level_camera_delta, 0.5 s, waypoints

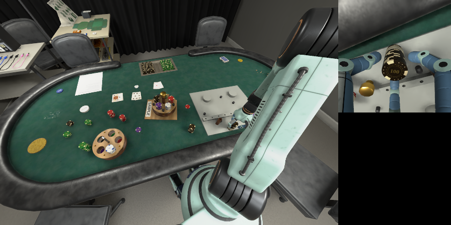R 425 650 353, 0 100 -1, -80 0 60, 52, tips 0 -34 147, 30 17 147, -30 17 147. Base. Camera 1477, 0 83 56, 100 0 0

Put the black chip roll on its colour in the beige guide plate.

R500500501500500500469t500513497i485491495m515491495 B500500500
